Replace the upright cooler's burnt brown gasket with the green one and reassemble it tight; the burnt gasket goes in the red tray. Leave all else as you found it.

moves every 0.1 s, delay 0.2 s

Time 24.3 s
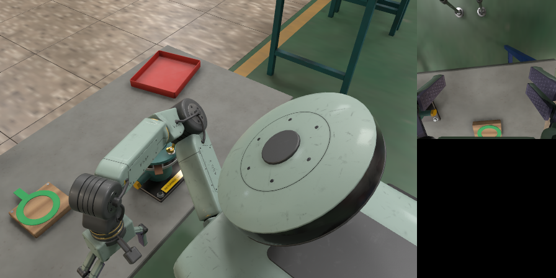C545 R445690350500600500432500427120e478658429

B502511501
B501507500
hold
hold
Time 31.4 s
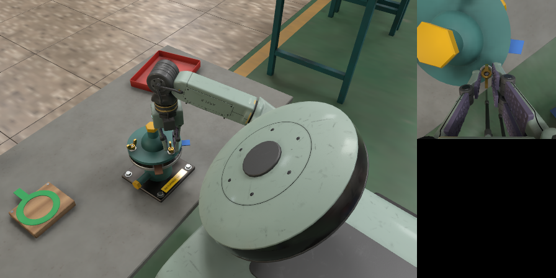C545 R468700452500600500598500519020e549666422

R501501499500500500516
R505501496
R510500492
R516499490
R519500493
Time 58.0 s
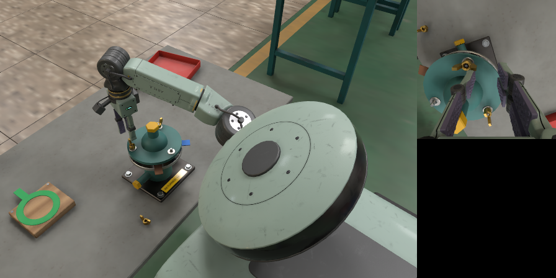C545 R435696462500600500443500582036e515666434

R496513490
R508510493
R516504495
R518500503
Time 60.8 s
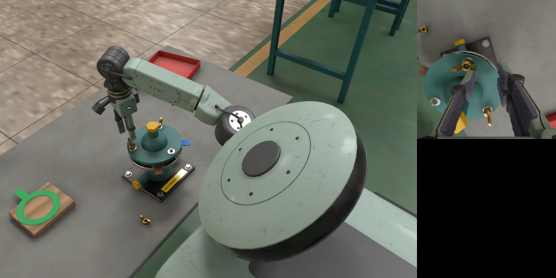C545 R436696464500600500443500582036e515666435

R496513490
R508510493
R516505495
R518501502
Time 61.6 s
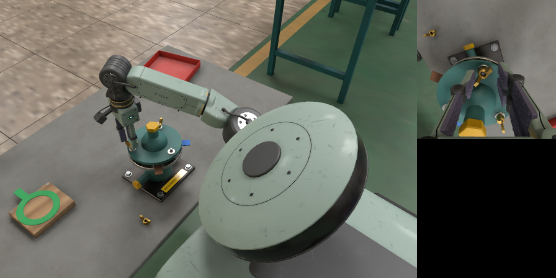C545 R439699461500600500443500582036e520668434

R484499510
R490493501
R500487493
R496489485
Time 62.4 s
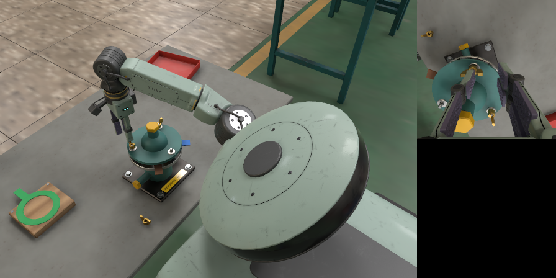C545 R432696458500600500443500582036e513666435

R515505495
R515501505
R511500512500500500485
R508500505
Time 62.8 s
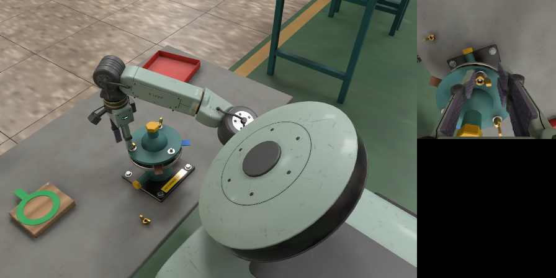C545 R436699457500600500443500582036e518668435

R505500492500500500464
R502499491
hold
hold
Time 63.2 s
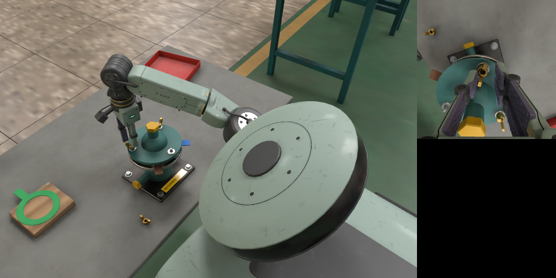C545 R438699457500600500443499582019e521668434

hold
R499500500
hold
hold
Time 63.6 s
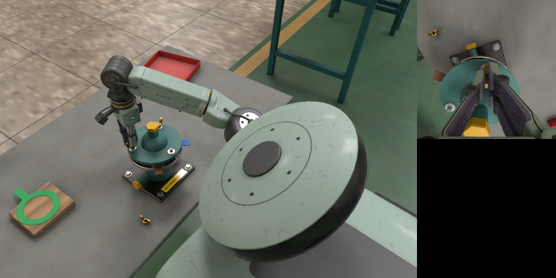C545 R439699456500600500443500582004e521668434

R499500500500498500500
R499500500500486500500
R499500500500472500500e501495498
R499500499500466500500
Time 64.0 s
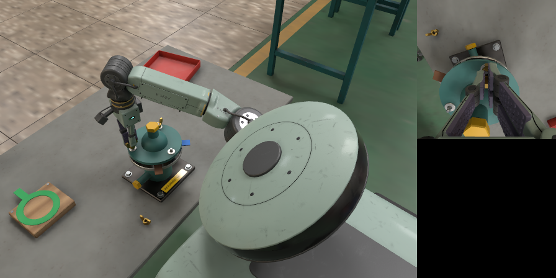C545 R439699456500600500436500577004e520669434

R500499499500468500500
R500498500500480500500
R500496500
hold
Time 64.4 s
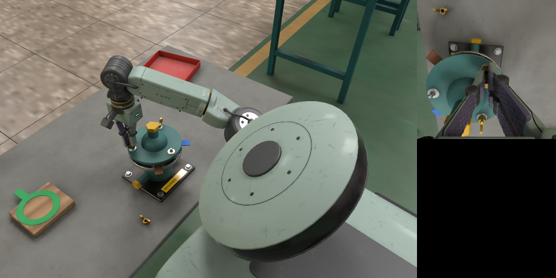C545 R438699456500600500410500543004e520669434

R500499500500500500500
hold
hold
R499491498500501500500
R499484495500504500500
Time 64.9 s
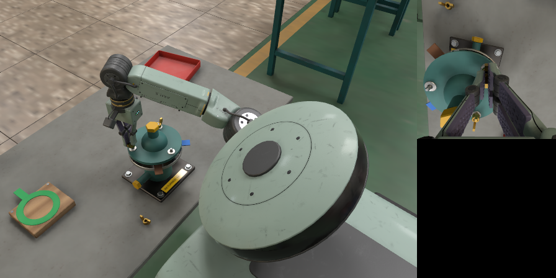C545 R438698456500600500409500543004e520668434

R497489485500512500500
R494501475500522500500
R491520467500535500500e507490494
R490536462500547500500
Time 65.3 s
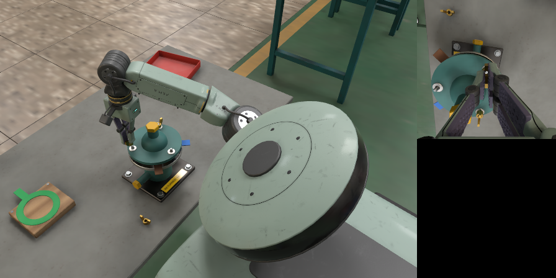C545 R437694452500600500416499554004e520664433

R491545463499554500500
R493547469499555501500
R493551471499556501500
R493550473500552501500
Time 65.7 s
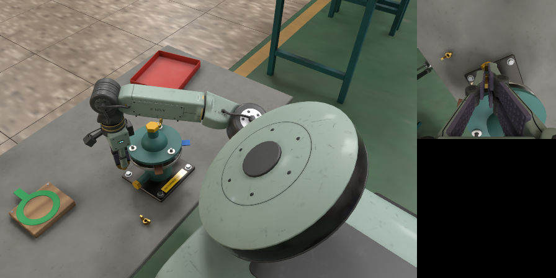C545 R433713435501600501482500598004e522660431

R495547477500544501500e494508505
R497538483500532501500e495524512
R497528490499520501500e496529513
R498520495500511500500e497521509
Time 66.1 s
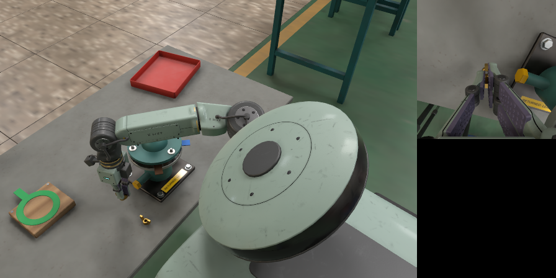C545 R431731426500600500541500591004e520664433

R499513497e498509504
R500508499
R500504500
hold
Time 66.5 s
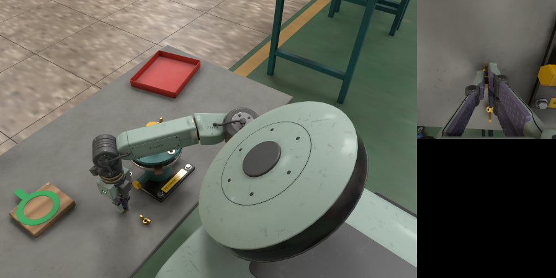C545 R430739423500600500554500584004e519669435

hold
R500501500500500500514
hold
hold
hold
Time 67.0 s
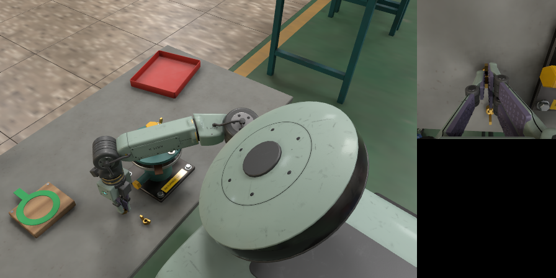C545 R430739423500600500554500584007e519670435

hold
hold
R500493501
R501480502500501500500e503503501
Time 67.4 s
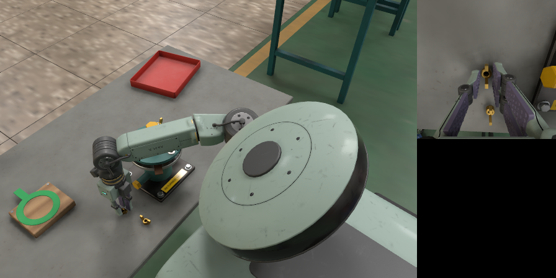C545 R430739423500600500554500584020e519670435

R503465507500507500500e506502500
R506453515500515500500e509489494
R510446521500523500500e510481490
R512443525500528500500e508487493
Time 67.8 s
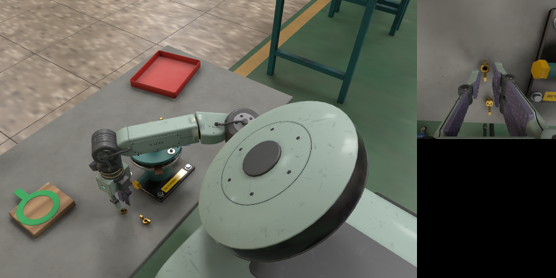C545 R431728426500600500560500580020e521668434

R513445528500531500500e506485492
R514447531499534499500
R515450533500535499500
R515452534501534500500e499483491
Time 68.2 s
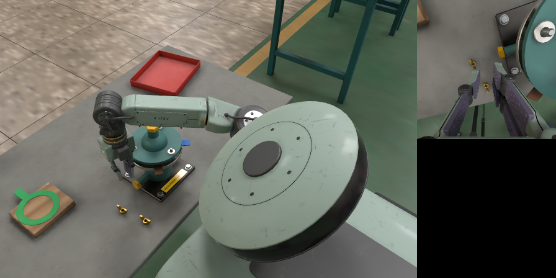C545 R437701439500600499591500542020e525660430

R513462530501529500500e497493497
R511474525500523500500
R511485525500520499500
R516492534500522499500
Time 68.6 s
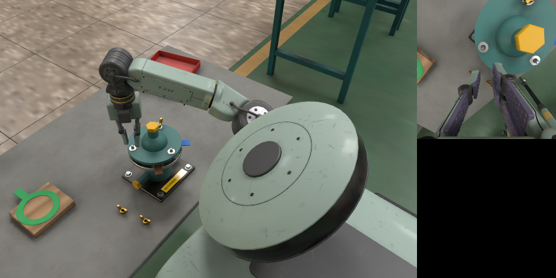C545 R442685450500600500600501503020e524654427

R520497544501525500500
R523500551501527500500
R521505547501525500500
R516512536501519500500
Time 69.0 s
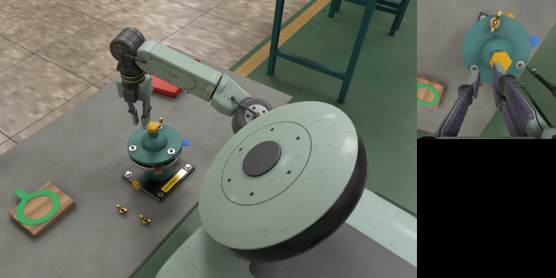C545 R450682466500600500595500469020e524653426

R510523522501514499500
R505536511501511499500
R502538505501508500500
R501528502
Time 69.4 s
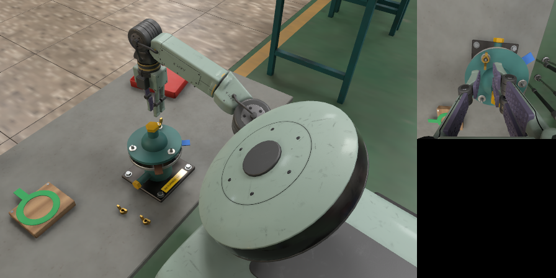C545 R456689480500600500583499444020e525656428

R500516500
R499507499
R500502500500500500480
hold
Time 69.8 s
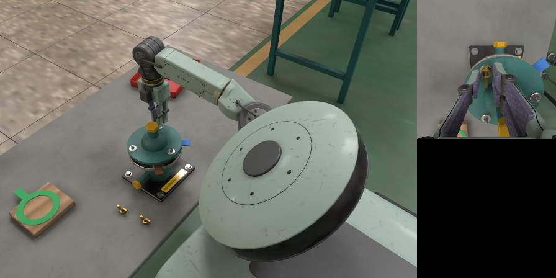C545 R457700480500600500580500440020e527660429

R500500500
hold
hold
hold
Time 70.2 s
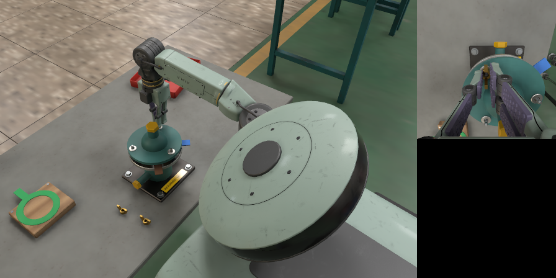C545 R457700481500600500580500440005e527660429

hold
hold
hold
hold
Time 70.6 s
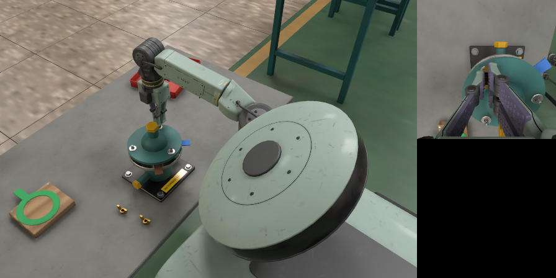C545 R457700481500600500580500440004e527660429

R500500500500477500500
R500500500499454500500
R500500500499444500500
R500500499500444500500
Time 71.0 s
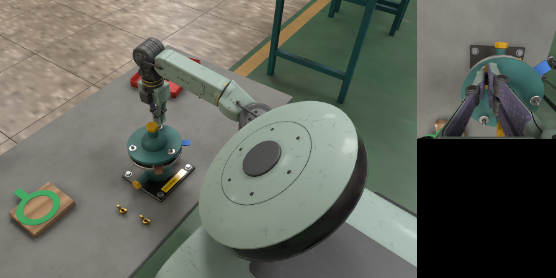C545 R457700481500600500591500459004e527662430

R500500499500444500500
R500500500499448500500
R500500500499467500500
R500500500500488500514
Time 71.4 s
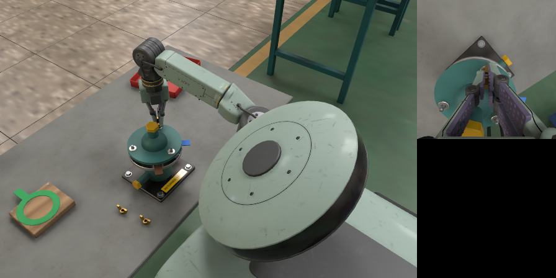C545 R456700481500600500591500540004e527666432

hold
hold
hold
hold
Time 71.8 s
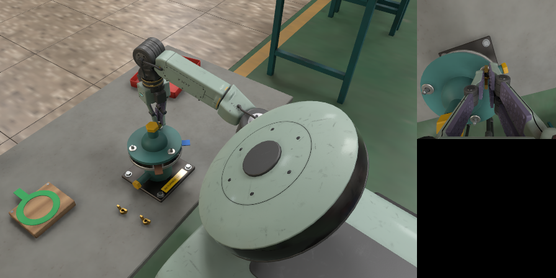C545 R456700481500600500582500558018e527667432

hold
R501500499500500500516
R507500498
R513500497
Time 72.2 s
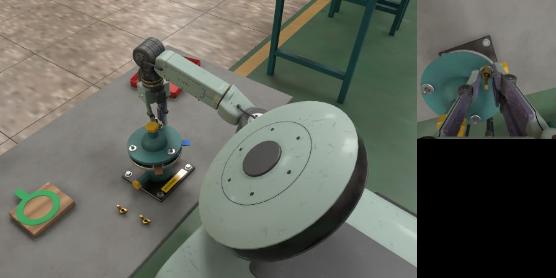C545 R457700480500600500582500558022e527667432

R519500498
R521500501
R516500509
R511499516
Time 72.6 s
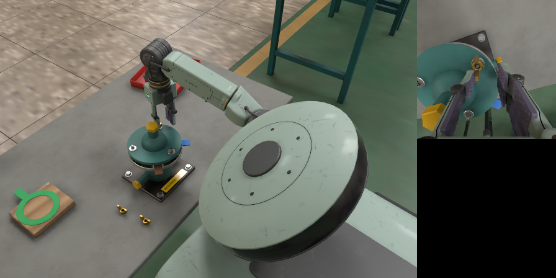C545 R463700480499600500582500558037e534667430

R501493509
R492487500
R484489504
R480496514
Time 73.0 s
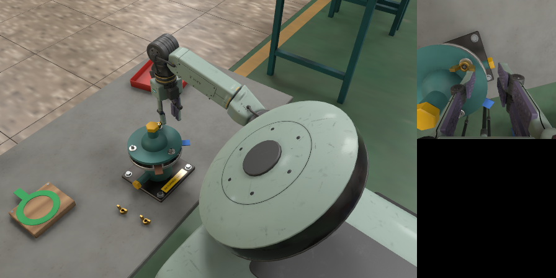C545 R465698483500600500582501558036e531666430

R484507512
R491513504
R494509493
R495504485
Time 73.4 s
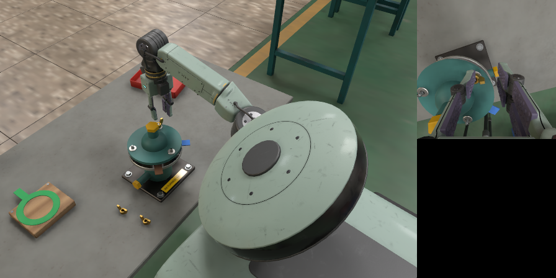C545 R458699487500600500582500558036e524667433

R502501482
R511500484
R520499490e520504495
R523499498
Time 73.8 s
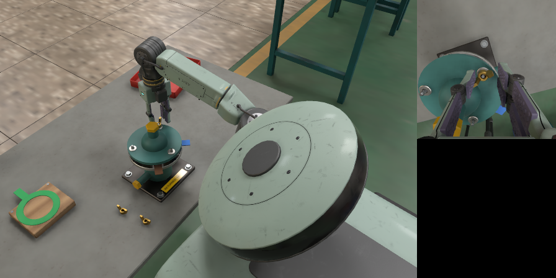C545 R460700480500600501582500557036e529667431

R517500510
R511499516
R502493510
R493487501
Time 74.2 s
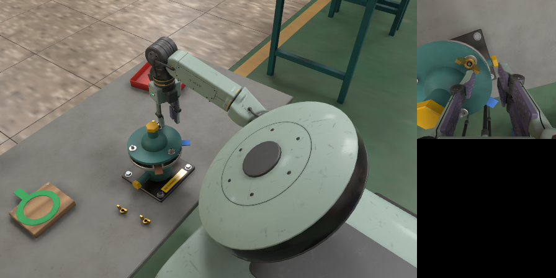C545 R466700483499600500582501558036e533668430

R484489504
R480497513
R483507513
R490513504
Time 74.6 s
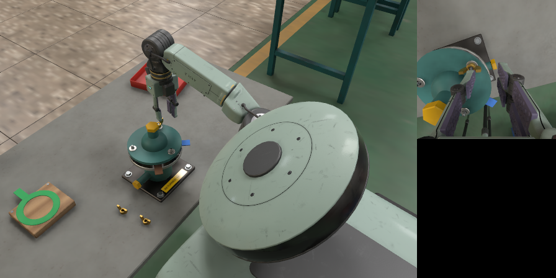C545 R459697487500600500582500558036e526666432

R493510492
R495504484
R503500483
R512500485
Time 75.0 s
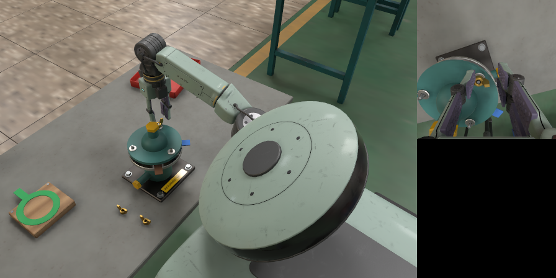C545 R457700484500600500582500557036e525667433

R520500490
R523500498
R518500509
R511498516
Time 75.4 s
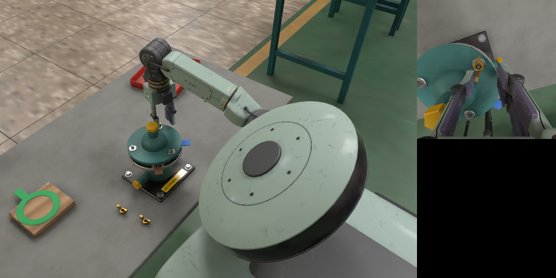C545 R463700480499600501582500558037e534668430

R501492510
R492487500
R484489504
R480496513
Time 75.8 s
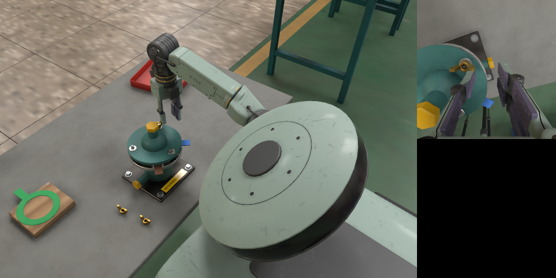C545 R465697483500600500582500557036e531666430

R484507512
R490513504
R493510493
R495504485
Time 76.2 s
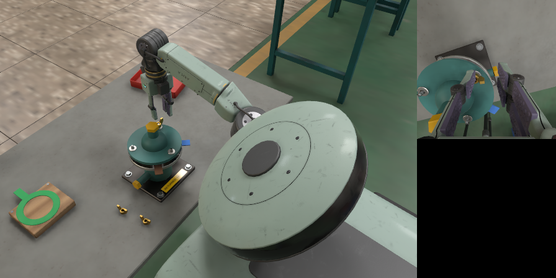C545 R458699487500600500582500557036e524667433

R503501482
R511500484
R519500490
R523500499
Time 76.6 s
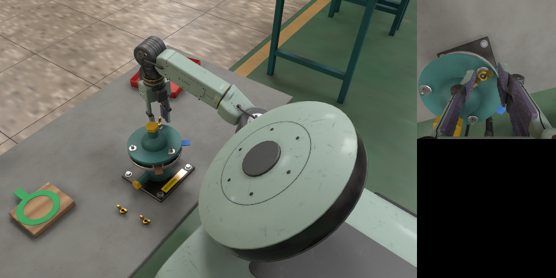C545 R459700480500600501582500557036e529667431

R518500510
R511498516
R501493509
R493487500
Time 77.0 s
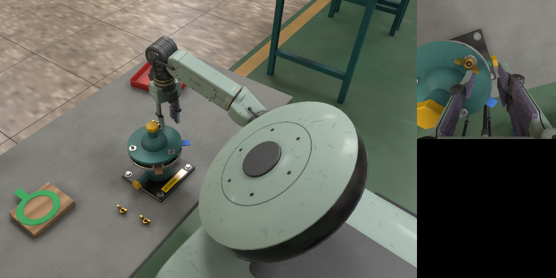C545 R466700483499600500582501558036e533668430

R485489504
R480496514
R483507512
R491513505
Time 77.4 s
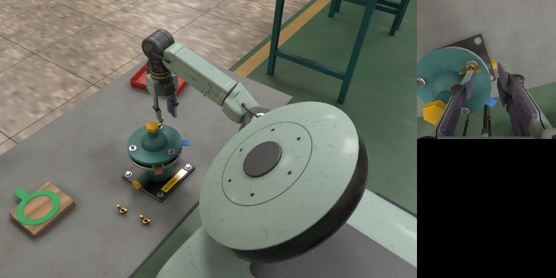C545 R460696486500600500582501558036e526665432

R497509501
hold
hold
hold
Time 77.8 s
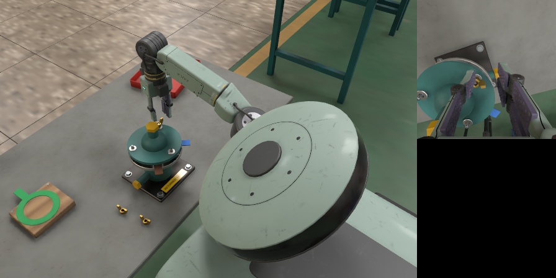C545 R458699487500600500582500557036e524667433

R497501492
R496501484
R502501482
R511500484
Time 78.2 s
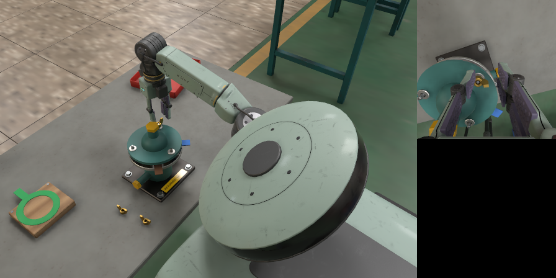C545 R457700484500600500582500557036e525667433

R520499490
R523499499
R517500510
R511499516
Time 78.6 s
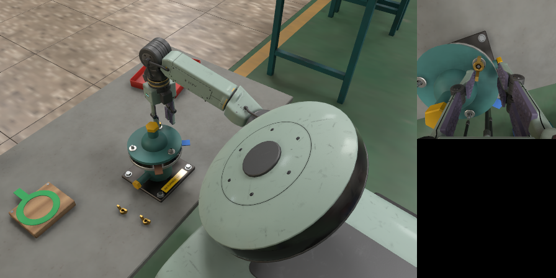C545 R463699480499600501582500558037e533667430

R502493509
R493488500
R484489504
R480496513
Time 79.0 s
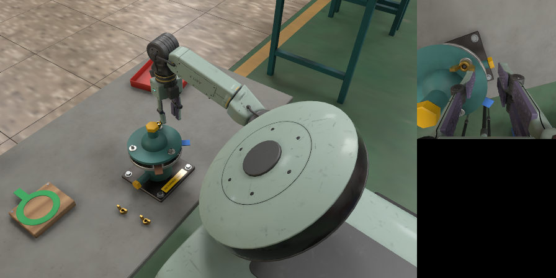C545 R465697483500600500582500557036e531666430

R484507512
R490513505
R493510493
R495504485
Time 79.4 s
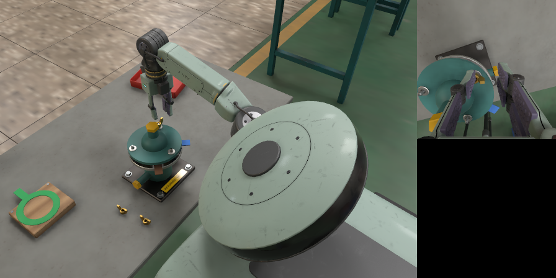C545 R458699487500600500582500558036e524667433

R502501483
R511500485
R520499490
R524499498
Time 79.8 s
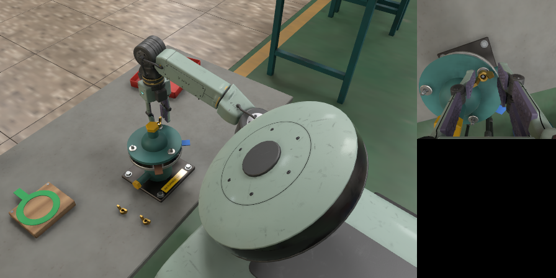C545 R458700481500600501582500557036e529667431

R518500509499500499500
R511499516
R501493509
R493487500
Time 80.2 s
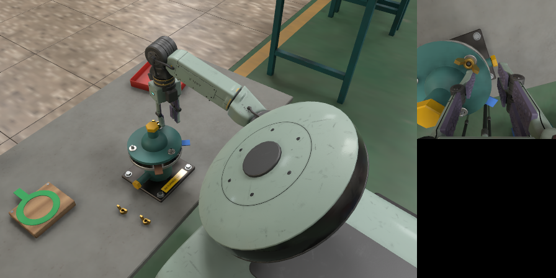C545 R466699483500600500582500557036e533667430

R484489504
R480496513
R484507512
R490513504
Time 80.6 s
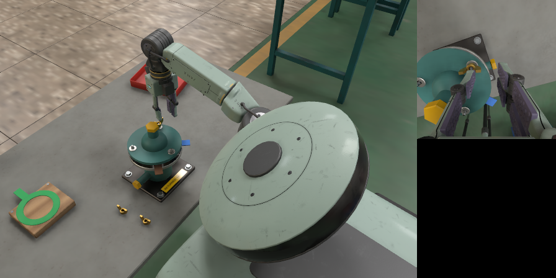C545 R459696487500600500582500557036e525665432

R493510493
R495504485
R503500482e513503498
R512500484
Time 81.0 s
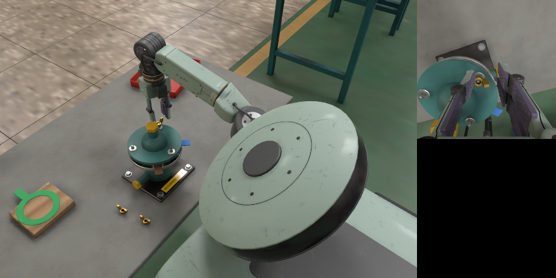C545 R457699484501600500582500557036e525666433

R520500490
R523500499
R517500510
R511499516
